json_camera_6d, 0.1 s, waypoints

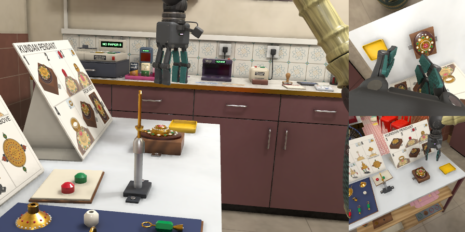R -9 -106 1039, -4 98 21, -67 13 -73, 58. Camera 1152, 4 -98 -21
{"arm": {"position": [-0.009, -0.106, 1.039], "rotation": [0.745, 0.173, -0.644, -0.666, 0.130, -0.735], "gripper": 0.058}}

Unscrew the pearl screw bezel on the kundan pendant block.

{"arm": {"position": [-0.024, -0.080, 0.998], "rotation": [0.517, 0.210, -0.830, -0.854, 0.068, -0.515], "gripper": 0.057}}
